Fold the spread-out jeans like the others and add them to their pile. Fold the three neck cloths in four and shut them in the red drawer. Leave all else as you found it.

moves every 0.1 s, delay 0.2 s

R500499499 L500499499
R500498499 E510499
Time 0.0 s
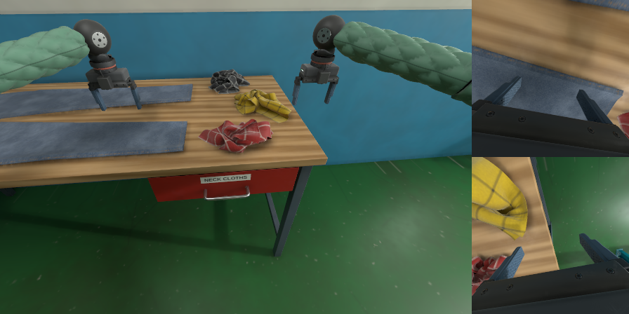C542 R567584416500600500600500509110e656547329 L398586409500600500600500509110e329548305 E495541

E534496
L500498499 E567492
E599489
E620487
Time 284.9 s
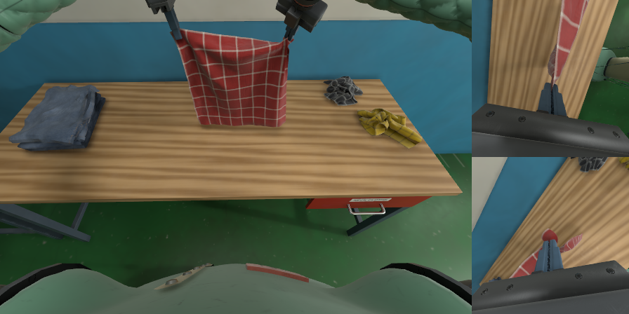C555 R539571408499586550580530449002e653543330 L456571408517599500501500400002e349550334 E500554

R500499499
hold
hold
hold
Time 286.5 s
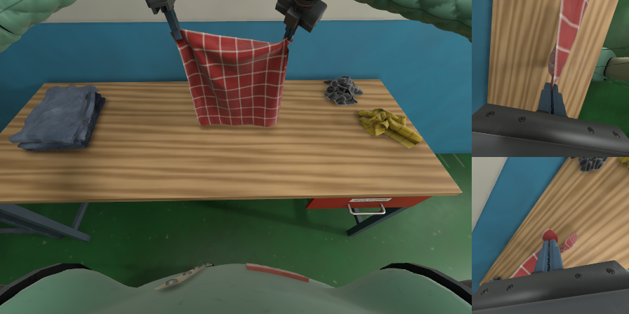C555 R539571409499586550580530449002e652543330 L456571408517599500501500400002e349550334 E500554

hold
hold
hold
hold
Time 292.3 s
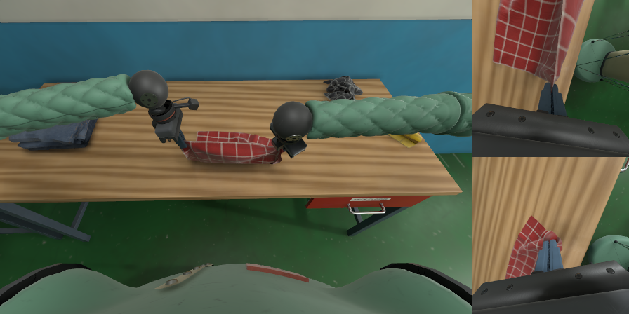C555 R540631353516591537551525418002e656574325 L456628352517598500501500400002e329575308 E500554

R501462530501495500500e500475504 L500462530
R500462532501494500500e501478503 L500463531
R500464532501494500500e500481503 L501466531
R500466532501494500500e498483504 L501467532
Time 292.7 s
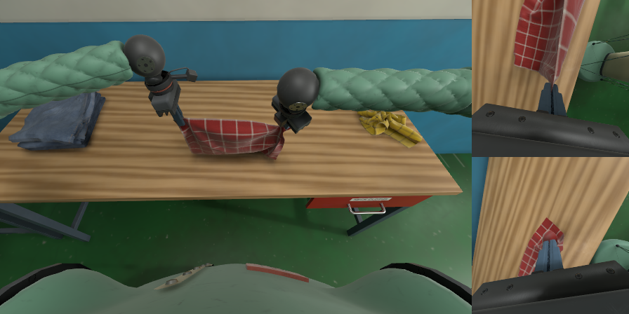C555 R540616365513591540557525422002e657564325 L456613364517598500501500400002e331569313 E500554

R500469533501494500500e498486504 L500468533
R500470534502495500500e496489505 L500471534
R500473535502495500500e495491506 L500474535
R499475536501495500500e493490508 L500475536
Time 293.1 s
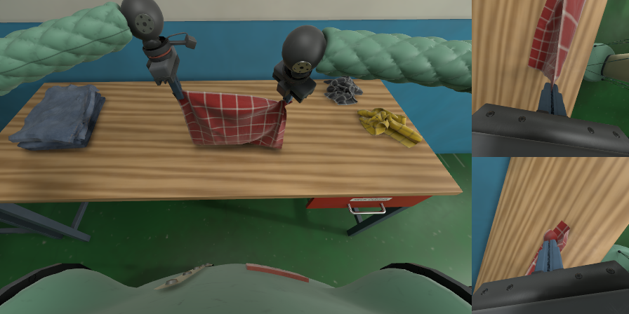C555 R540602380510590541564526428002e657556326 L456599379517598500501500400002e336564320 E500554

R499477537501496500500e490492510 L500477537
R499476538e488492512 L500478538
R500480539e486495514 L500481539
R500481539 L500482539
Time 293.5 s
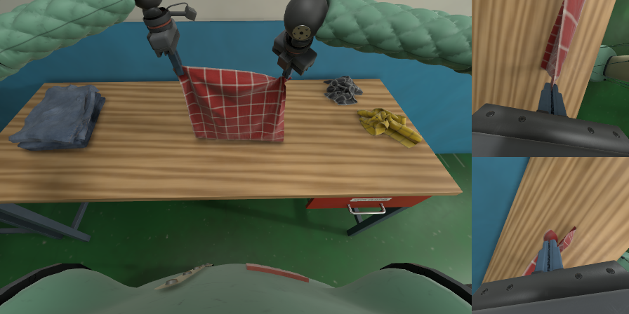C555 R539592396507590543568527432002e654551329 L456590395517598500501500400002e342560327 E500554

R500480541 L500481542e524491522
R500482543 L500483543e525490522
R500484544e479495517 L500485543e518496514
R499486543e479496517 L500487542
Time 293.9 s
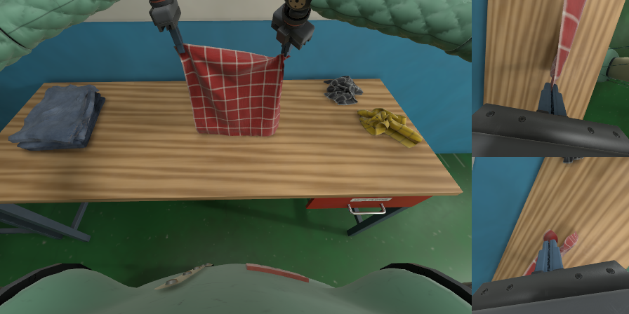C555 R539584414507590543568527432002e649548333 L456582414517598500501499400002e349555334 E500554

R499489534e482497514 L500490535
R500494524 L500494525
R500495512 L500495512
hold
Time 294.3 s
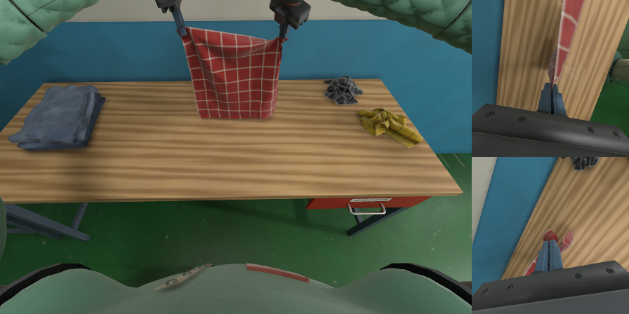C555 R539579431507590543568527432002e642544339 L456578431517598500501499400002e359551341 E500554

hold
hold
hold
hold
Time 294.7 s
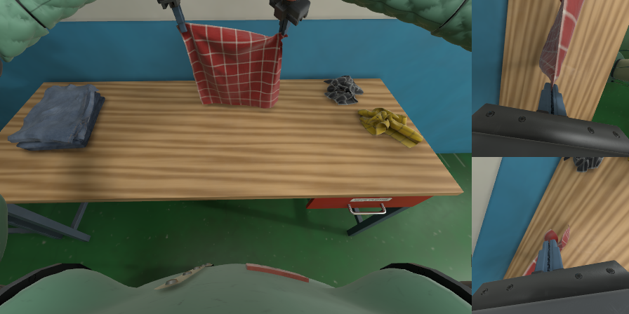C555 R539578433507590544568527432002e640544340 L456577432517599500501500400002e360551343 E500554

hold
R500501493 L500500494
R500502487 L500502487
R501504481 L500504480
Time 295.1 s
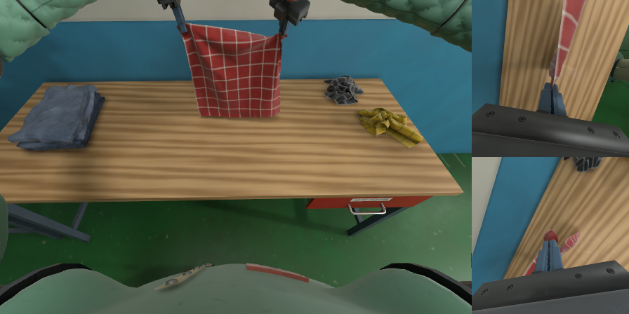C555 R539578433507590543568527432002e640544340 L456577432517599500501500400002e361551342 E500554

R501506476 L500506476
R500509474 L501508475
R500509475e504506497 L501509476e495506496
R500510476e504505497 L501509476
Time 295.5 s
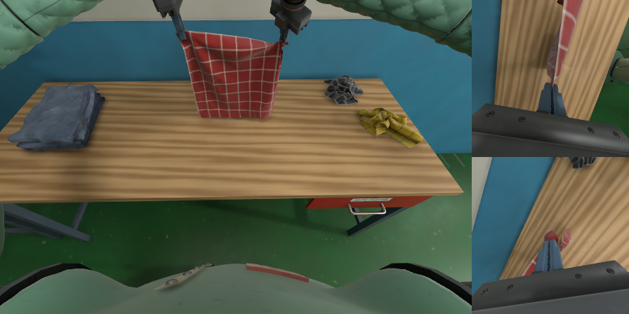C555 R539581424507590544569528433002e644546337 L456580424517599501501501400002e356553339 E500554

R500510476e506508496 L500509475
R501511475e505509496 L500510474
R501511475e504508497 L500511475
R500511475 L500511475
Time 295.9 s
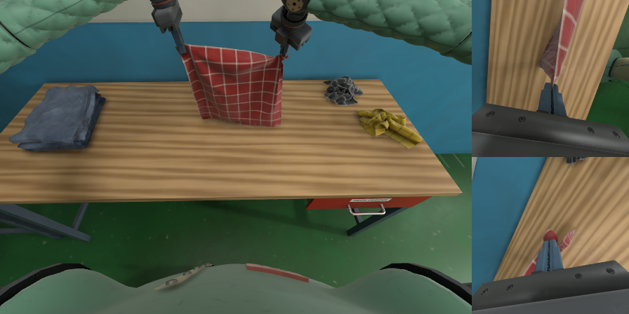C555 R539587414507590544568528433002e648548334 L456586414517599501501500400002e351555335 E500554

R500512475 L501511476
R501514475 L501513475
R501514475 L500513475
R500515475 L500514476
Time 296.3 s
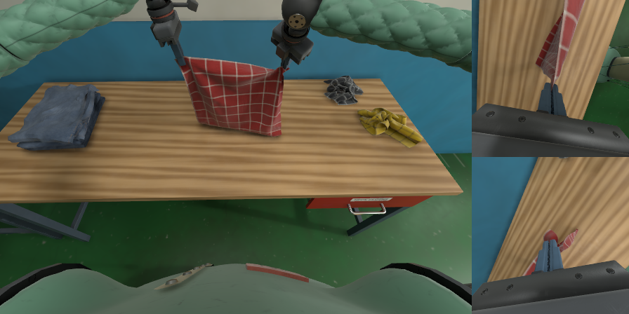C555 R540592404507590544568528432002e651550331 L456590403517599501501500400002e346558331 E500554

R500516475e502508497 L500515476
R500516476e502507497 L501516475
R500516476 L501516475
R500517476 L500516476
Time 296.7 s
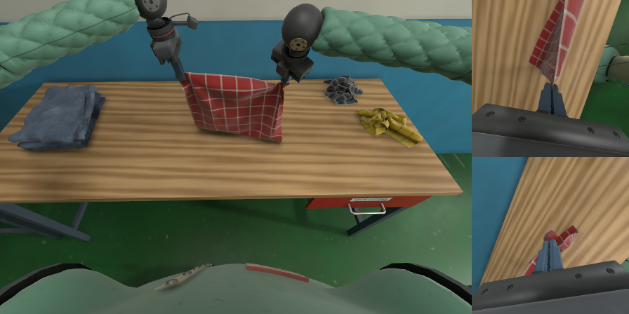C555 R540600394507590544568527432002e654554329 L456598393517599500501500400002e342562326 E500554

R501517476499500500500 L500517476
R501517476498500500500 L501517476
R501518476497500500500 L501517476
R500518476497500501500e502509497 L501518476e495507493
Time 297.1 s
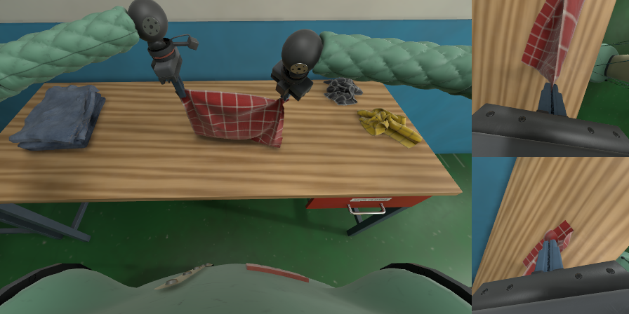C555 R540608384507590543568527432002e657558326 L456606383517599501501500400002e338566322 E500554

R500519476497500501500e502507497 L500518476
R500519475496500501500e501510497 L500518476
R500519476496500500500 L500519476
R501520476497500500500 L501520476
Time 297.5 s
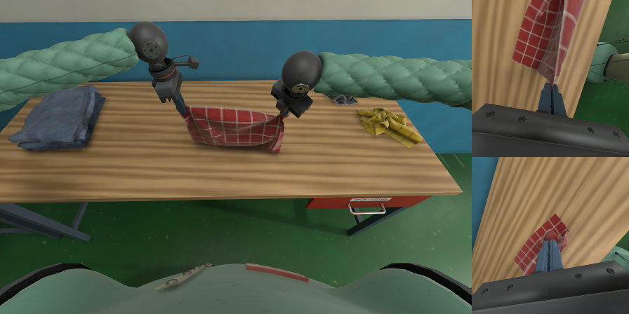C555 R540615375506592540568525431002e658562324 L456613374517599501501500400002e334568317 E500554

R501521476497500501500 L500520477
R501520477496500501500 L500520477
R501520478496500500500 L501519477
R500517482497500500500 L501517481
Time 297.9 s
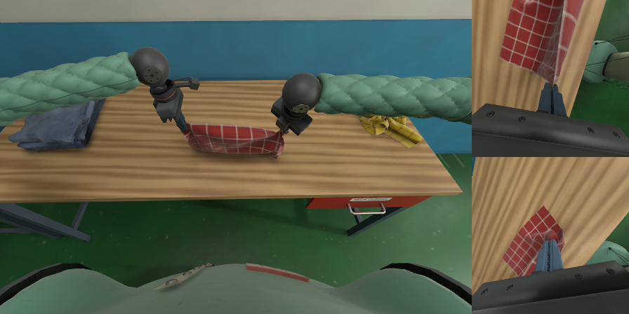C555 R540626364505594534568522430002e660567321 L456623363517598500501500400002e332572313 E500554

R500511487e500506499 L500511487
R500505492e501501500 L500506493
hold
hold
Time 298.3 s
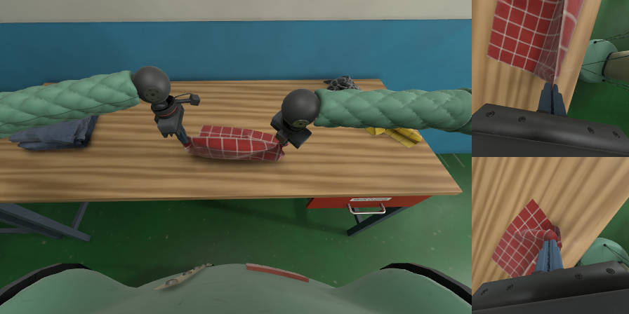C555 R540633357505595531568519429002e661571320 L456630356517598500501500400002e330576310 E500554

L500498499
hold
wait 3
R501497501499500500500 L501496505500502500500
R501495503497499501500 L502493512500503500500
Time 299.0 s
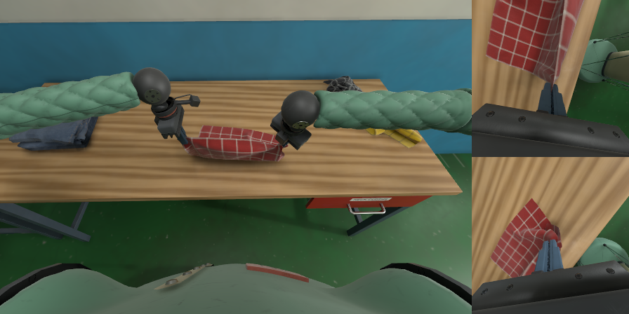C555 R540633357505595531568519429002e661571320 L456631356517598500501500400002e330576309 E500554

R501495506496499501500 L503492520500505500500
R501496508495499501500 L503493526500506500500e513497517
R502497510495499501500 L504495528500506500500e513496518
R502498511495499501500 L503497527500506500500e514500517
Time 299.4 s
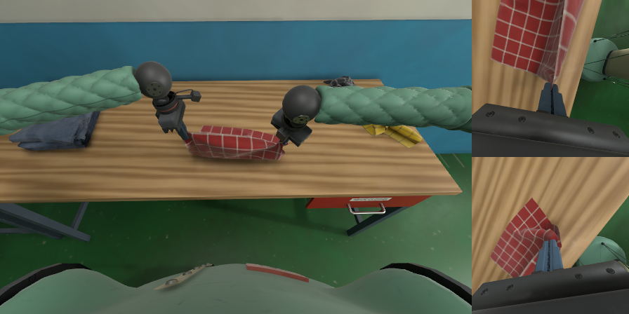C555 R540632359504596527568517429002e661570320 L457629362517598499497500400002e332576312 E500554

R502503512495499500500 L503502526497504500500
R502508515495499500500 L503508525494501501500
R502515518496500500500 L503515525492500501500
R502520519496500501500 L503520525492500501500
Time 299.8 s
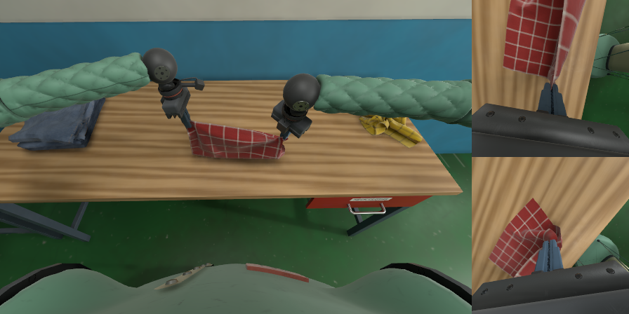C555 R541632364503598520569512429002e660569321 L458628374517598495489497401002e336574319 E500554

R503523519496499501500e494508505 L504524523492500501500
R503524519497499501500e492509506 L503525521492500501500
R502523519497500500500e490511508 L503525521493500501500
R502522517497500500500e489510509 L503523521493500501500
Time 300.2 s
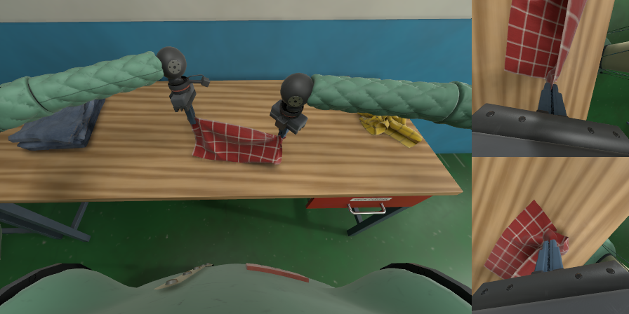C555 R542641372502599513570508429002e658572322 L460637385516597483489484402002e345579326 E500554

R502520516497499501500 L502521521493500501500
R502518515497499501500 L502520519493500501500
R501517515497499500500 L503520518493500501500
R501518514497499500500 L503520517493500501500
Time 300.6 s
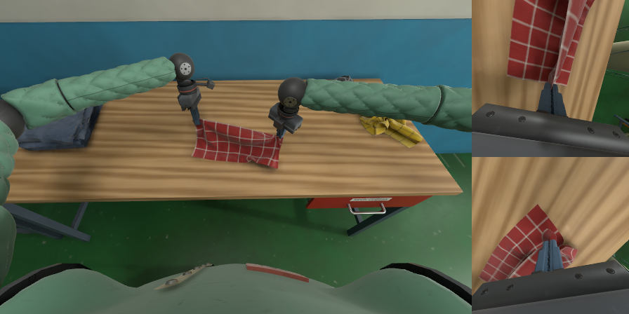C555 R543651380501600507570505429002e655576324 L461648394514595471489473404002e353584332 E500554

R502518513497500501500 L502520517493500501500e528508517
R502517513497500501500 L501520515493500501500e530508518
R501515511 L502517514493500501500e529511515
R500514509 L502517511493500501500
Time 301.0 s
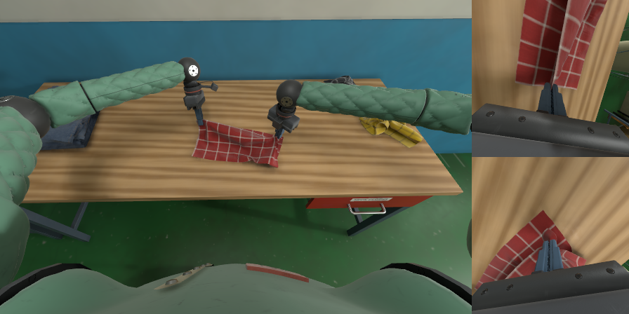C555 R543660387500600502571502429002e652579326 L462658403513591460489461408002e363588338 E500554

R501514508500500500500 L501516510494500501500
R501512507 L501514508495500501500
R500509505 L500512506495500501500
R500506503 L500508504497500501500
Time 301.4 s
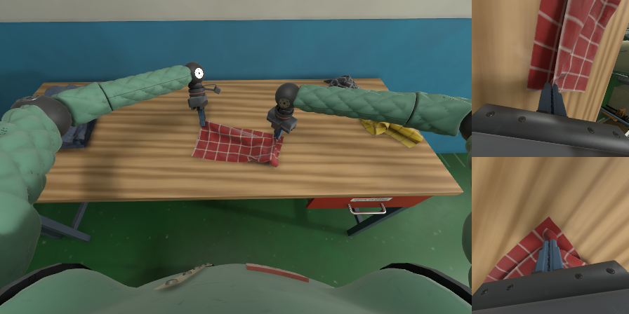C555 R544667391499600500571501430002e649582327 L463666408512586451490452413002e372592342 E500554

L500503501499500500500
hold
hold
R499499499
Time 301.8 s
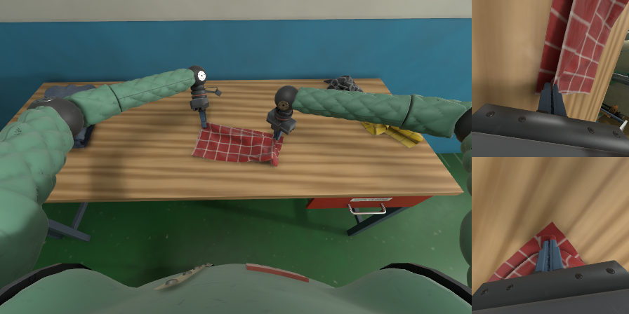C555 R544670393499600500571501430002e648584327 L463670410511584446490447416002e377594344 E500554

hold
hold
hold
R499499500
hold
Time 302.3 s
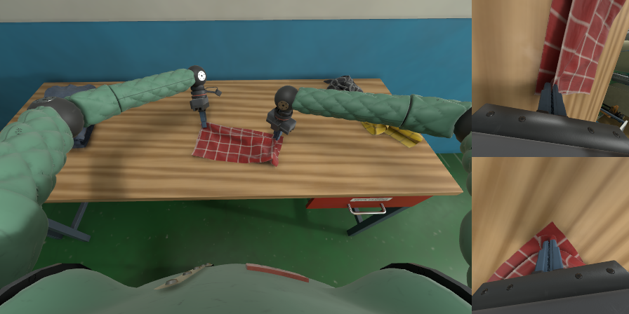C555 R544670393499600501571501430002e648584327 L463670411511584446490447416002e377594344 E500554

R499499499
hold
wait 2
R501503502e493500506 L499502500
R502507504500500499511e492502506 L499506501500500500510
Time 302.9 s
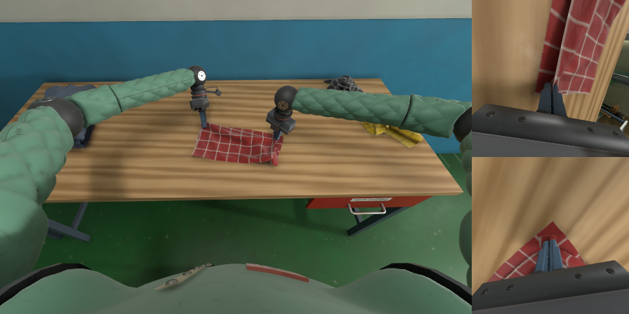C555 R544671394499600501571501430002e648584328 L463670411511584446490447416002e377594344 E500554

R502505503 L500504501500500500509
hold
L499500499
R499499499500500500511 L499502499500500500506
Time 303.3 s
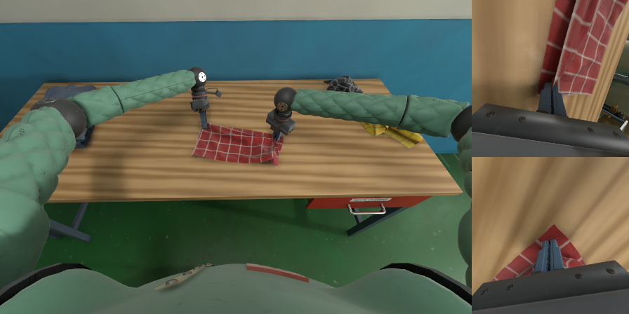C555 R545673395500600500571500430012e647585328 L463672411511584446490447416008e379595345 E500554

hold
R499499500500500500512 L499501500500500500511
L499501501
R499499499500500500511 L499500504500500500504
